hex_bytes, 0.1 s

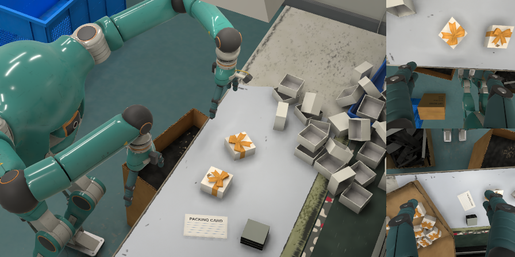R -88 1156 882, 3 100 3, 46 -4 89, 126, tips 0 -74 146, 12 72 147, -12 72 147. L 137 1215 1251, 0 100 0, -45 0 -89, 126, tips 0 74 146, 12 -73 147, -12 -73 147. Camera 2157, 3 73 68, 100 -4 0

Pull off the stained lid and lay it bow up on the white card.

81B8148237337D08102678008008008008008008008008008628E784D7FF84A7FC1948007FA81D800807810800807810
